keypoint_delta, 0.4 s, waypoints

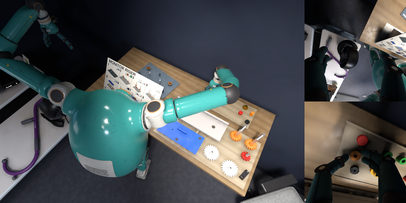R 390 1003 694, 3 100 0, 98 -3 -20, 31, tips 0 -24 146, 12 23 147, -12 24 147. L -555 660 815, 0 100 -1, 97 -1 -25, 126, tips 0 75 145, 12 -74 147, -12 -74 147. Base. Camera 1876, -2 84 54, 100 3 0

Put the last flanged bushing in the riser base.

R500505499504500500495500501t500502500i500498500m500498500 L500500500500501500500501500 B500500500
